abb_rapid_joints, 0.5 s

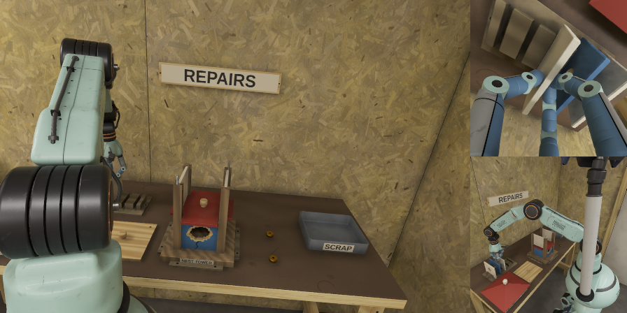R joints -21 52 68 -6 54 -66, 573 221 118, 0 -4 -100, -1 100 -4, 4, tips 0 -15 146, 4 5 145, -7 5 144. Torso joints 280. Base. Camera -339 -224 610, 93 -1 -37, 3 -100 9
MoveAbsJ [-21.2,52.0,67.8,-5.9,54.1,-66.2], vmax, fine, tool0;
g_MoveTo 3.6;
Set_thumb [0.0,-14.8,145.9];
Set_index [4.3,4.7,145.5];
Set_middle [-6.7,4.8,144.1];
Set_torso [279.7];
Set_base [0.0,0.0,0.0];

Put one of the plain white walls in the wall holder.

MoveAbsJ [-21.2,52.9,67.7,-6.0,53.1,-66.1], vmax, fine, tool0;
g_MoveTo 0.0;
Set_thumb [0.0,-2.6,139.8];
Set_index [-6.5,-4.1,138.7];
Set_middle [4.4,-2.9,137.1];
Set_base [0.1,0.0,0.0];
